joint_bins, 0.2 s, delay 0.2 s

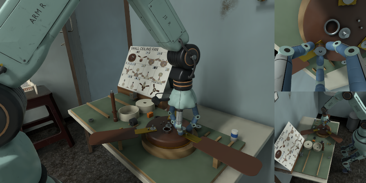R joints 22 26 109 6 36 -40, 410 -179 857, 0 0 -100, 98 22 0, 29, tips 0 -23 146, 19 11 147, -20 11 147. Torso joints 239. Base. Camera -77 -395 1198, 72 60 -35, 62 -78 -8

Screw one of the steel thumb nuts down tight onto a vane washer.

128 128 128 128 128 44 53 128 128 128 128 128 128 128 128 128 128 128 128 128
